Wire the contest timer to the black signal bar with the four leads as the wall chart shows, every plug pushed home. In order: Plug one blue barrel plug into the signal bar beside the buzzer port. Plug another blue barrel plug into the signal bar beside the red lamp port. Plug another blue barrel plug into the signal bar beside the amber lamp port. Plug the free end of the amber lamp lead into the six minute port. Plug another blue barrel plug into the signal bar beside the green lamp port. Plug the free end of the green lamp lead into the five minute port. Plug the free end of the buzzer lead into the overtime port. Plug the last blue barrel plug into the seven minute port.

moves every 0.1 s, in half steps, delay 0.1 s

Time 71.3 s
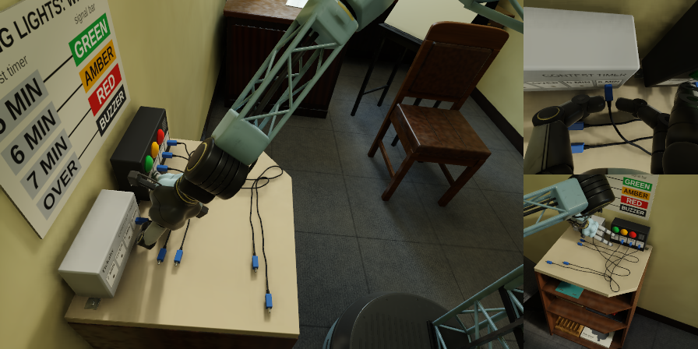C545 R448646345443581513512492599015t500479658i530616664m500518660r470622659e556510384

R516486500r500502499
R527478499498498501500
R536472499497496500500e526474525
R546474499497488497500e531468529
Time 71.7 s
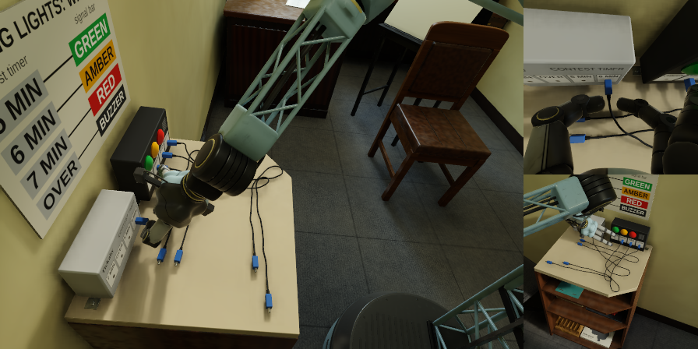C545 R452642345442581512511492599018t500478658i530624657m500520660r470625657e558507385

R547476498496478495500
R547482495493470495500
R547486495493466495500
R549488497494462492500
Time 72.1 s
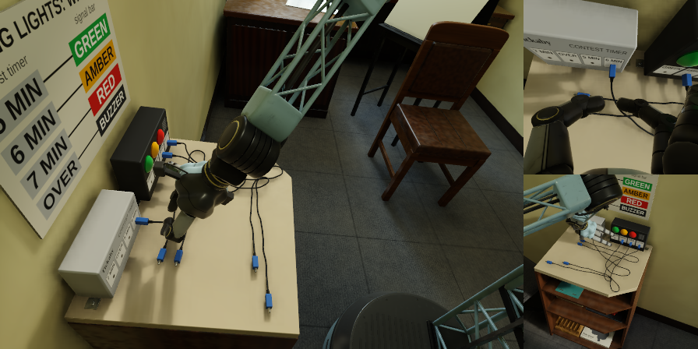C545 R461638344443582501494495600018t500478658i530624657m500520660r470625657e565499391

R549488497494462492500
R545486495495462491500
R547488495495462491500
R545486495495462491500
